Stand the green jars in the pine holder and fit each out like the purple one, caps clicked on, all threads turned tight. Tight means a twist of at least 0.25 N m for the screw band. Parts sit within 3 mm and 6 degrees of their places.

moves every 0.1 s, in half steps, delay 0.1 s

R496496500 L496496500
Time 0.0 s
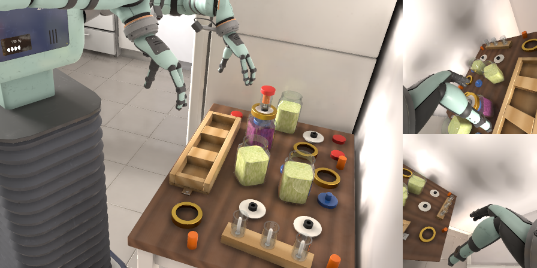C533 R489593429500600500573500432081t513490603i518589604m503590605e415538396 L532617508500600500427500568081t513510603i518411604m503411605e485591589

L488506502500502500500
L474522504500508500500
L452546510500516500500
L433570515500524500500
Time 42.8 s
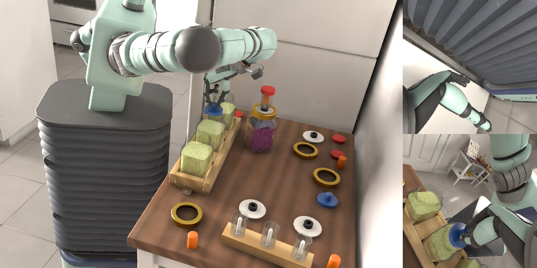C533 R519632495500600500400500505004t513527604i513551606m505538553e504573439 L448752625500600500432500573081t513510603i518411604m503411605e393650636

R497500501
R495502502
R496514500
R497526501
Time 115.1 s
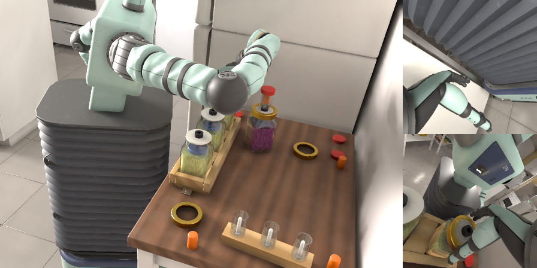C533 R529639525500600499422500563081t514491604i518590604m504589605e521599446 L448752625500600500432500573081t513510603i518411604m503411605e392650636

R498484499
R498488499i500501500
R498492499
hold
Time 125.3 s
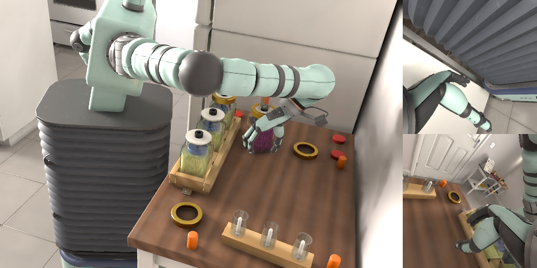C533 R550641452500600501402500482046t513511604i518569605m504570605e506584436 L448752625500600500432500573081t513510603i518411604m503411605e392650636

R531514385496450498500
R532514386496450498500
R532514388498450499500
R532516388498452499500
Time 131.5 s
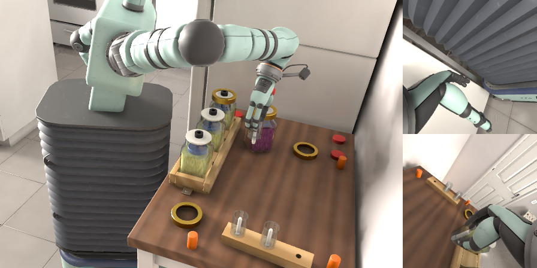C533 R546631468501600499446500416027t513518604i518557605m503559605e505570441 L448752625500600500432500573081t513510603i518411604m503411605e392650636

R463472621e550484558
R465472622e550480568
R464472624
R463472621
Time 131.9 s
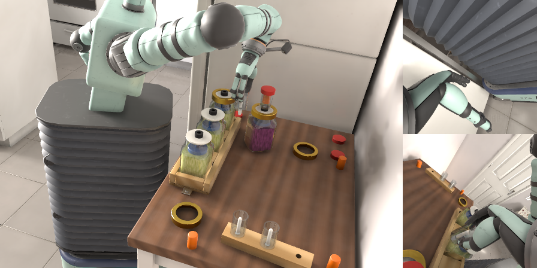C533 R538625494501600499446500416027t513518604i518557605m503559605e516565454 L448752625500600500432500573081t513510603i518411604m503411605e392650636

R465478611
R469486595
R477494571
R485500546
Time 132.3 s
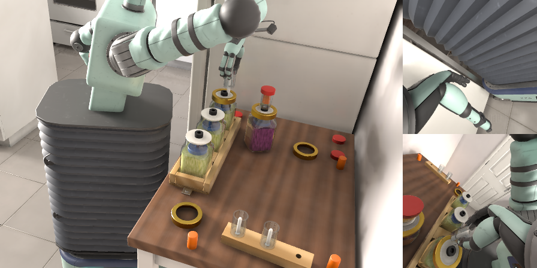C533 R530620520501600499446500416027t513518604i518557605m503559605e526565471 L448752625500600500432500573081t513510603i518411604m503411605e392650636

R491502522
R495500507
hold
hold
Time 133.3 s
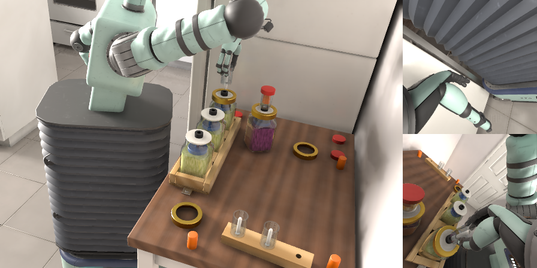C533 R529621525500600500445500416027t513518604i518557605m503559605e529567476 L448752625500600500432500573081t513510603i518411604m503411605e392650636

hold
R496506498
R496514498
R498516499
R499514497
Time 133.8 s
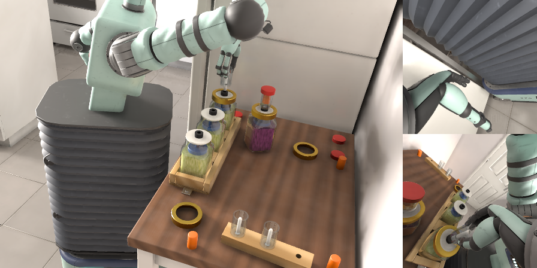C533 R529622525500600500445500416027t513518604i518557605m503559605e529568476 L448752625500600500432500573081t513510603i518411604m503411605e392650636

hold
R498500499
hold
hold
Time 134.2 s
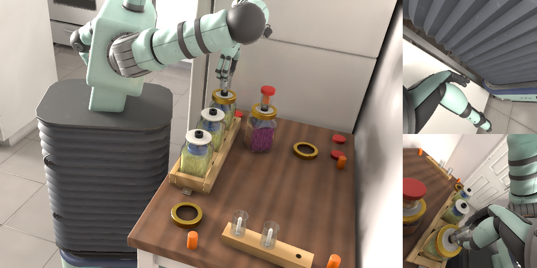C533 R529625524500600500445500416027t513518604i518557605m503559605e530570476 L448752625500600500432500573081t513510603i518411604m503411605e392650636

R498510499
R498522499
R498516499
hold
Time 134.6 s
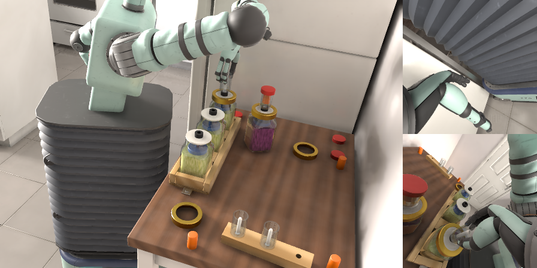C533 R529628525500600500445500416027t513518604i518557605m503559605e531572476 L448752625500600500432500573081t513510603i518411604m503411605e392650636

hold
R498498499t501510498i500493498m501496499
Rt500503500i500498500m500499500
R498496499t500499500i500501500m500501500
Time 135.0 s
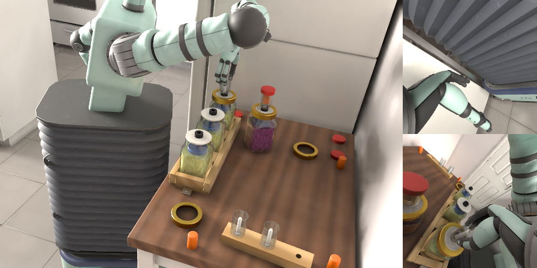C533 R529628525500600500445500416027t513518604i518558605m503559605e531572476 L448752625500600500432500573081t513510603i518411604m503411605e392650636

Rt500499500i500501500m500501500
R498496499t500498500i500502500m500502500
R499492497t500498500i500502500m500503500
R499482497t500495500i500507500m500506500
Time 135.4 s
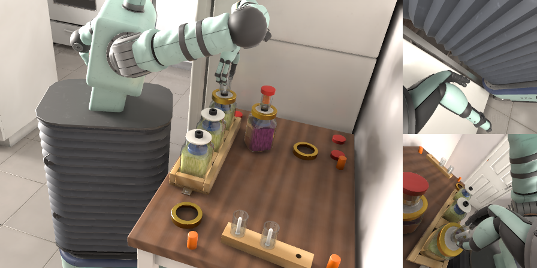C533 R529628525500600500446500416032t513516605i518560605m503561605e531572476 L448752625500600500432500573081t513510603i518411604m503411605e392650636

R496472498t500493500i500509500m500508500
R501456498500498500500i500508500m500507500
R511448494500494500500
R536462482500484500500t500499500e467444506
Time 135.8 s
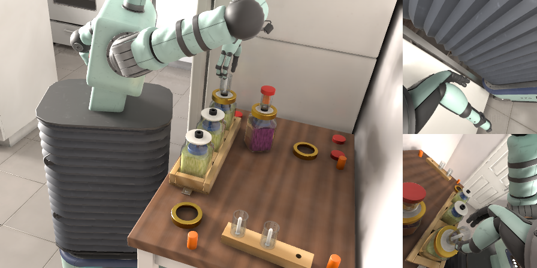C533 R530621524500600500447500415046t513510605i518568605m503568605e529567476 L448752625500600500432500573081t513510603i518411604m503411605e392650636

R565484469500474500500e471452507
R591500458500464500500
R607508451499456497500
R612512449499454497500
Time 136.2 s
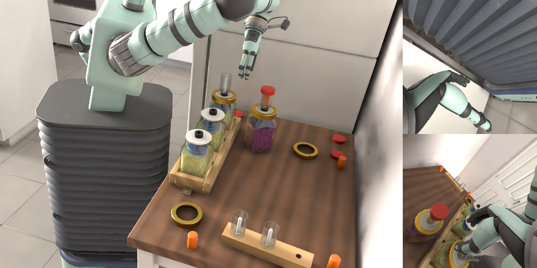C533 R546618517499600501466500406048t513509605i518569605m503569605e523557477 L448752625500600500432500573081t513510603i518411604m503411605e392650636

R611516451499454497500
R606532453499456497500
R599552455499458497500
R595564455501460498500
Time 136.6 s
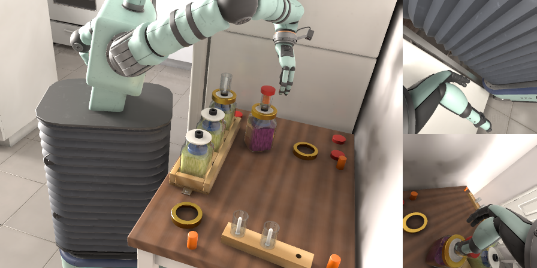C533 R568623508499600500495500400048t513509605i518569605m503569605e524559477 L448752625500600500432500573081t513510603i518411604m503411605e392650636

R594570457502460496500
R593572459500462496500
R590574460501462498500
R590572461501462498500
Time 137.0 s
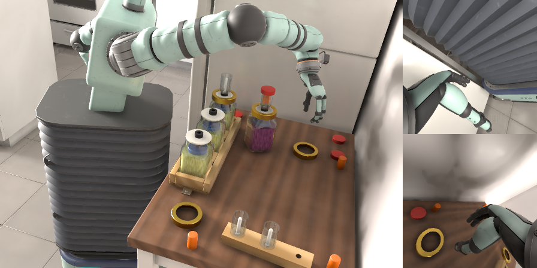C533 R591640498499600500528500404048t513509605i518569605m503569605e530570475 L448752625500600500432500573081t513510603i518411604m503411605e392650636

R588572461502462496500
R580566464502466496500
R570556468502470496500
R551542476500476496500
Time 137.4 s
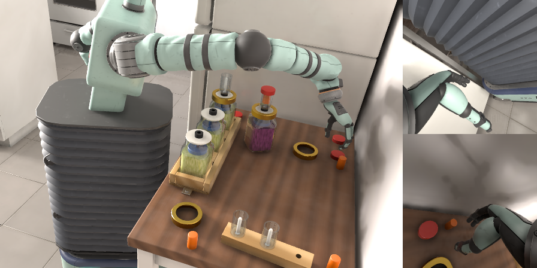C533 R610655489498600500552501415048t513509605i518569605m503569605e535585475 L448752625500600500432500573081t513510603i518411604m503411605e392650636

R532528485499486497500
R516514494501492498500
hold
hold
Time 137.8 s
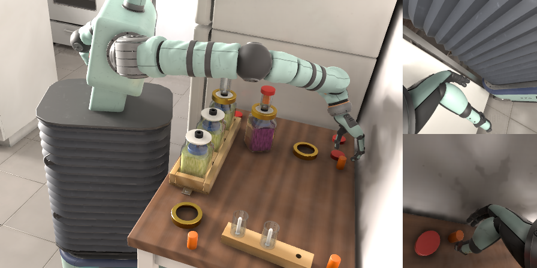C533 R617660487499600500560500420048t513509605i518569605m503569605e537593476 L448752625500600500432500573081t513510603i518411604m503411605e392650636

hold
R497510501t500505500i500495500m500495500
R497520501
R497522501t500505500i500495500
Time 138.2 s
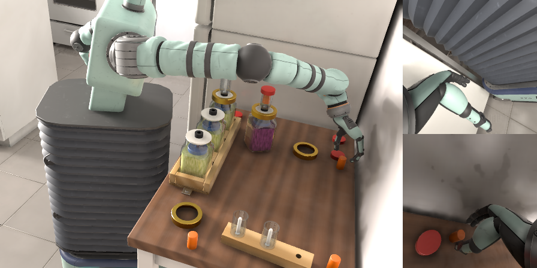C533 R617662487500600500560500420044t513511605i518567605m503567605e537593476 L448752625500600500432500573081t513510603i518411604m503411605e392650636

R496520498t500505500i500495500m500495500
R496512498t500504500i500495500m500495500
Rt500504500i500494500m500495500
Rt500505500i500494500m500495500
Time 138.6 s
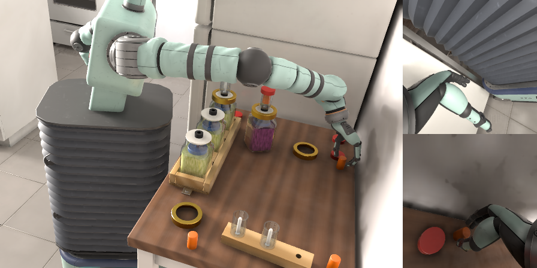C533 R617666487500600500560500420032t513516605i518561605m503561605e538596476 L448752625500600500432500573081t513510603i518411604m503411605e392650636

Ri500494500m500495500
Rt500505500i500494500m500495500
Rt500505500i500494500m500495500
Rt500505500i500494500m500495500
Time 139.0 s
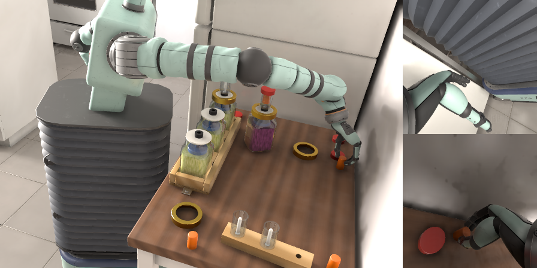C533 R617666487500600500560500420021t513521605i518554606m503556605e538596476 L448752625500600500432500573081t513510603i518411604m503411605e392650636

Rt500501500m500495500
Ri500499499m500495500
R498494499t500500499m500495500
R496476500t500503499i500498499m500499500
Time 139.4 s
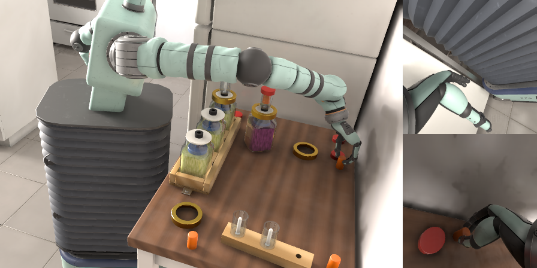C533 R617666487500600500560500420018t513521605i518552606m503551605e538596476 L448752625500600500432500573081t513510603i518411604m503411605e392650636

R487454505500502500500t500508498i500494499
R462432514500504500500t501513497i499492498m501499498
R437418526500508500500t501511498m501498498
R419412533500510500500t501511498m500496498e470428472
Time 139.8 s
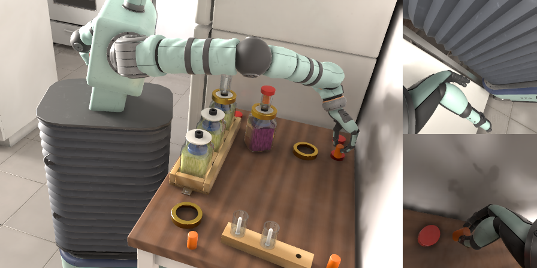C533 R611655489500600500559500419015t513523604i518551606m503551605e536588474 L448752625500600500432500573081t513510603i518411604m503411605e392650636

R413410537500510500500t501511498i500492498
R411410537501510503500t501513497i500491497m500496499
R411412537500510504500
R411412537499510502500
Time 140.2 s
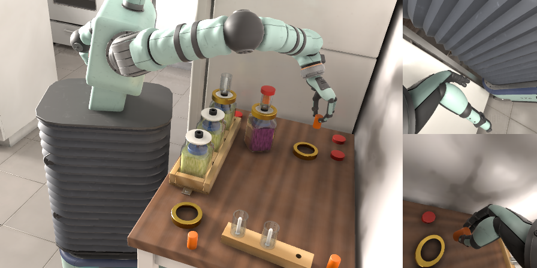C533 R592636497501600500552500415015t513523605i518550606m503550605e528572468 L448752625500600500432500573081t513510603i518411604m503411605e393650636

R410414539499512502500
R408416540501512503500
R405422541501510503500
R395448545499512502500
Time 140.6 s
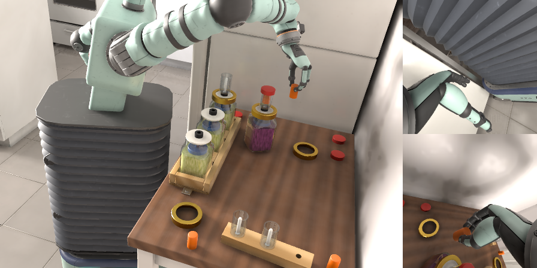C533 R573618506501600501546500411015t512523605i518550606m503550605e520558468 L448752625500600500432500573081t513510603i518411604m503411605e393650636

R387476548498514504500
R382488550500514504500
R382492550501514503500
R393494544499514502500
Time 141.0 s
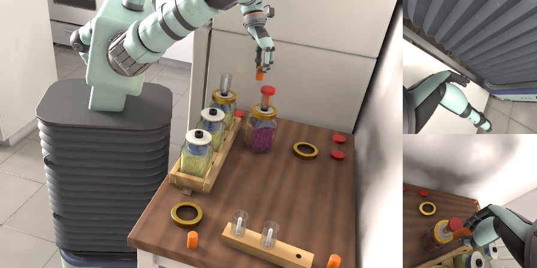C533 R548612517501600500537500407015t512523605i518550605m503550605e514550471 L448752625500600500432500573081t513510603i518411604m503411605e393650636

R406498539499512502500
R429502529501508503500
R456506518501506503500
R477504508
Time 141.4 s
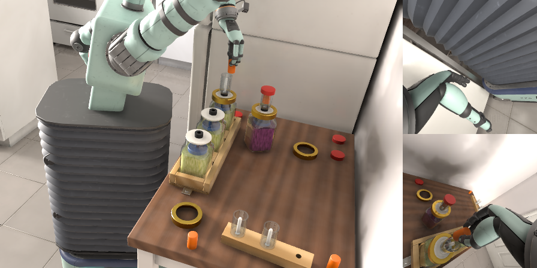C533 R531613524501600500530499405015t512523605i518550605m503550605e514547477 L448752625500600500432500573081t513510603i518411604m503411605e393650636

hold
hold
hold
R498508499
R498520499
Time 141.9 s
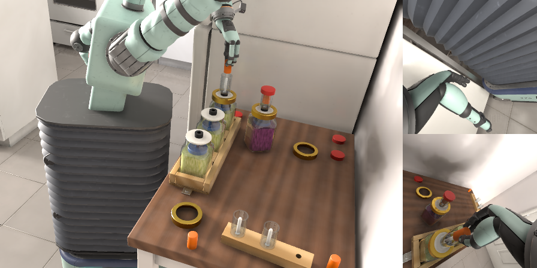C533 R529613525500600500529500404015t512523605i518550605m503550605e515548478 L448752625500600500432500573081t513510603i518411604m503411605e393650636

R498524499t502512497
R496524498
R496522498e517520501
R496520498
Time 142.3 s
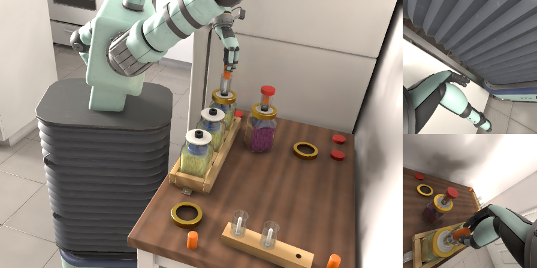C533 R529619525500600500529500404015t513523605i518550605m503550605e518551479 L448752625500600500432500573081t513510603i518411604m503411605e393650636

R498510499t502511497
R498502499t502509498i499493498m500498499
hold
Rt501510498
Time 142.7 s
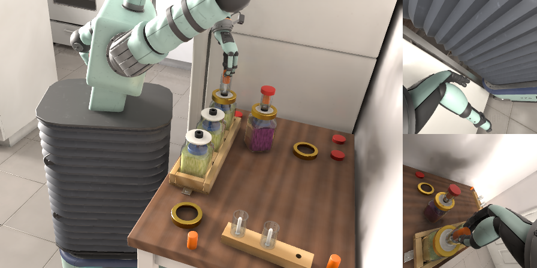C533 R529622525500600500529500404015t513523605i518550605m503550605e521553480 L448752625500600500432500573081t513510603i518411604m503411605e392650636

R499498497t500508498i499494498
Rt500503500i500498500m500499500
R499496497t500499500i500501500m500501500
Rt500499500m500502500
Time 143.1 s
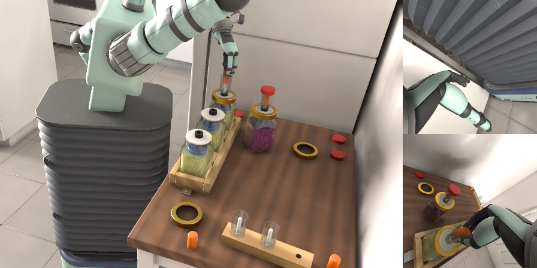C533 R529622525500600500529500404015t514522605i518551606m503550605e520553479 L448752625500600500432500573081t513510603i518411604m503411605e392650636

R498496499t500498500i500502500m500502500
Rt500498500i500502500m500503500
R498492499t500495499i500507499m500507500
R498478499500496500500t500491499i500512499m500512500
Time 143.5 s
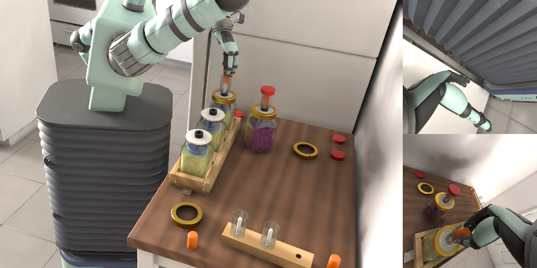C533 R529621525500600500529500404019t513520605i518553606m503552605e520553479 L448752625500600500432500573081t513510603i518411604m503411605e392650636

R501468503500492500500t500488499i500516499m500515500
R505478513500482500500t500492500
R512494524500468500500i499507500
R518510534500454500500
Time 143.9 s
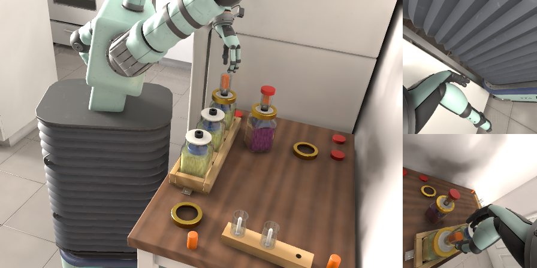C533 R530617526500600500536500407045t513510604i518568605m503567605e518550480 L448752625500600500432500573081t513510603i518411604m503411605e392650636

R522526540500446500500
R522552540502444501500
R521578539503444499500
R521594539503444499500t499500500
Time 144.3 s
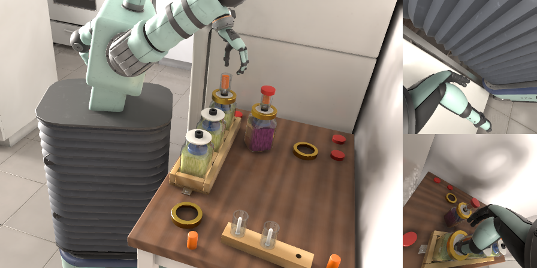C533 R535624535499600499569500427048t513509605i517570605m503569605e521553484 L448752625500600500432500573081t513510603i518411604m503411605e393650636

R521602539503446499500
R521604539503448499500
R520602536502448501500e540574523
R517592533502452501500e534572516
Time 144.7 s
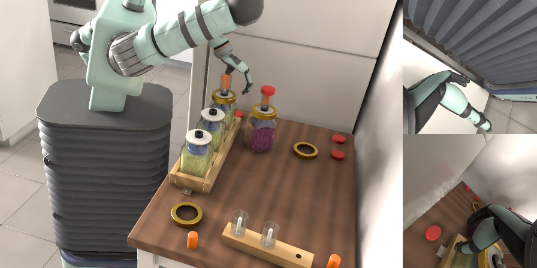C533 R540646544500600500592500461048t513508605i517570605m503569605e531565491 L448752625500600500432500573081t513510603i518411604m503411605e392650636

R513578527503460499500
R509558519503470499500
R506536511503480499500
R502516505
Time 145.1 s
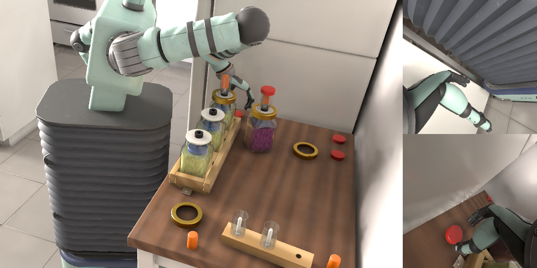C533 R544664551499600499600501491048t512508605i517570605m503569605e537578494 L448752625500600500432500573081t513510603i518411604m503411605e393650636

R500504500
R499498497500500500500
hold
hold
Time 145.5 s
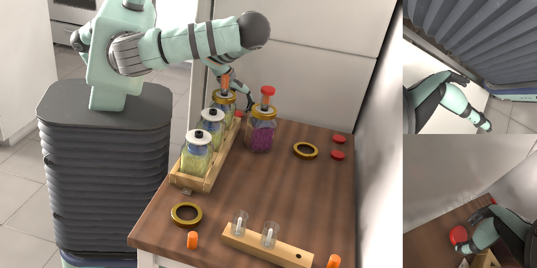C533 R544666551500600500600500495048t512508605i517570605m503569605e537580494 L448752625500600500432500573081t513510603i518411604m503411605e393650636

R498498499
Re495482511
Re489464526
Re486462529
hold
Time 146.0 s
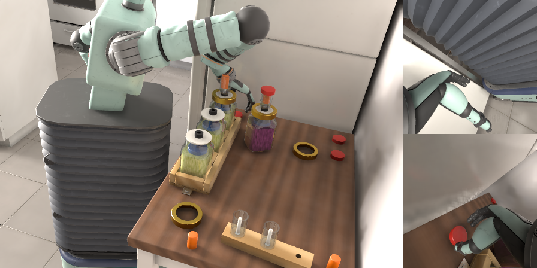C533 R544666551500600500600500495048t512508605i517570605m503569605e536576497 L448752625500600500432500573081t513510603i518411604m503411605e393650636

hold
hold
R499508497t500498500i500502500m500504500
R497518497501500498500t500492500i500508500m500509500
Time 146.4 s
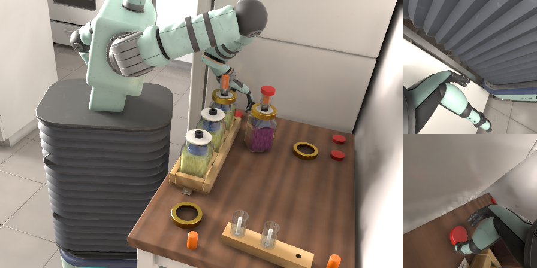C533 R544666551500600500600500495048t512508605i517570605m503569605e535573499 L448752625500600500432500573081t513510603i518411604m503411605e392650636

R496522498t500492500i500508500
R498520499
R499510497
hold
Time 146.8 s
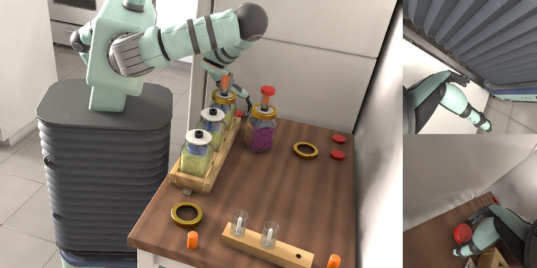C533 R544671551500600500600500495063t512501605i517578605m503577605e536577501 L448752625500600500432500573081t513510603i518411604m503411605e392650636

hold
R498498499
Rt500502500i500497500m500497500
Rt500505500i500495500m500495500
R499498497i500495500
Rt500505500i500495500m500495500
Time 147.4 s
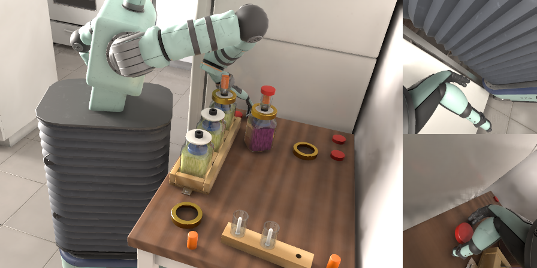C533 R544672551500600500600500495063t512501605i517577605m503577605e536577501 L448752625500600500432500573081t513510603i518411604m503411605e392650636

R498496499t500504500i500495500m500495500
R498496499t500504500i500495500m500495500
Rt500504500i500495500m500495500
Rt500504500i500495500m500495500
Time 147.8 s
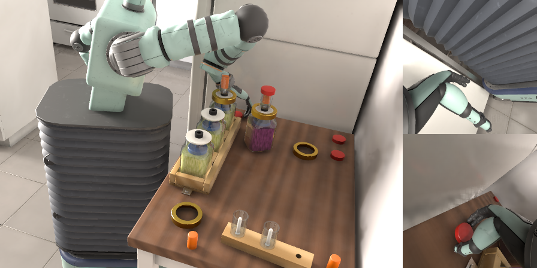C533 R544672551500600500600500495050t513507605i517570605m503570605e536577501 L448752625500600500432500573081t513510603i518411604m503411605e392650636

Rt500504500i500495500m500495500
Rt500504500i500495500m500495500
Rt500504500i500495500m500495500
Rt500504500i500495500m500495500
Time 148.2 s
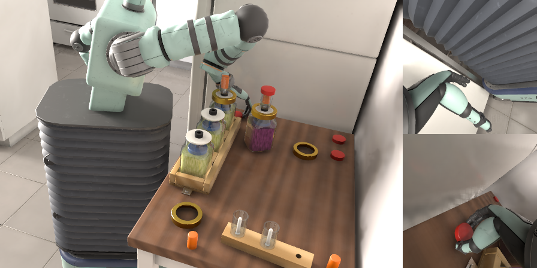C533 R544672551500600500600500495040t513511605i517564605m503564605e536577501 L448752625500600500432500573081t513510603i518411604m503411605e392650636

Rt500499500i500501500m500495500
Rt500504500i500499500m500499500
R499494497t501509499i500496499m500499499
R497480497t501514498i500493499m501498499
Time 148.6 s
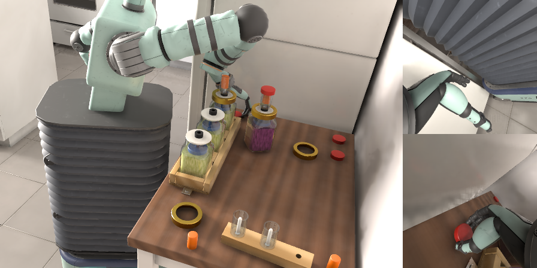C533 R544672551500600500600500495038t513511605i517563605m503561606e536577501 L448752625500600500432500573081t513510603i518411604m503411605e392650636

R495460496500504500500t501512498
R491430485500514500500t500512498i500492499m501495499
R486406477500526500500
R483392469500534500500
